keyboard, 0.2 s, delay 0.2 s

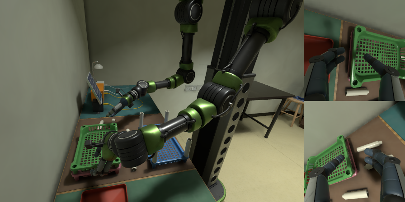R -197 431 723, -72 63 -29, -1 40 91, 48, tips 0 -33 146, 12 32 147, -12 32 146. L -167 446 403, -52 84 15, -24 -31 92, 46, tips 0 32 145, 12 -31 147, -12 -31 147. Base. Camera 538, 3 42 91, 100 -7 0

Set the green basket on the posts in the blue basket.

R> a8 f8 s10 i1 q3
